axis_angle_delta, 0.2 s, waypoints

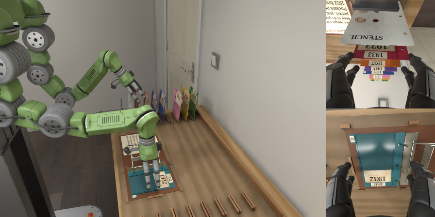R 505 -269 57, 3 1 -100, -4 100 1, 126, tips 18 -76 146, 18 75 146, -18 75 146, -18 -75 146. L 518 201 194, 56 3 -83, -6 100 0, 121, tips 18 68 147, 18 -69 146, -18 -62 149, -18 61 149. Base. Camera 427 -989 719, 16 87 -46, 98 -19 -1

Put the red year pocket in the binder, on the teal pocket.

right position: 0.0 0.1 3.5; rotation: 0.24 0.95 0.18 0.2; thumb: 0.0 0.1 0.0; index: 0.0 -0.1 0.0; middle: 0.0 0.0 0.0; ring: 0.0 0.0 0.0
left position: -0.5 -0.1 0.3; rotation: 0.04 0.94 -0.35 0.1; gripper: 10.6; thumb: 0.0 -0.5 0.1; index: 0.0 0.8 0.2; middle: 0.0 0.0 0.0; ring: 0.0 0.0 0.0
base: 0.0 0.0 0.0
